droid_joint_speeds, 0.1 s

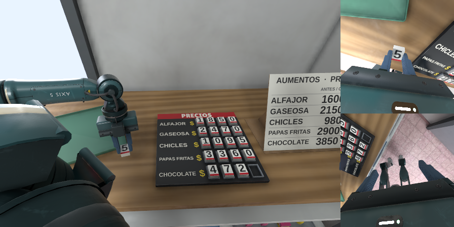R joints 112 38 -91 109 -69 96 -108, 396 -129 273, 0 0 -100, 0 -100 0, 110. L joints 102 102 -115 127 -88 83 80, 258 388 75, -11 -16 -98, 82 -57 0, 27. Torso joints 421. Base. Head 40 40. Camera 94 55 509, 59 49 -64, 64 -77 0

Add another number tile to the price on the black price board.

[0.00, -0.01, 0.00, -0.01, 0.00, 0.00, 0.00, 0.00, -0.11, -0.99, 0.02, -0.06, 0.13, -0.35, 0.72, 0.99, 0.000, 0.000, 0.000, 0.00, 0.00, 0.00]
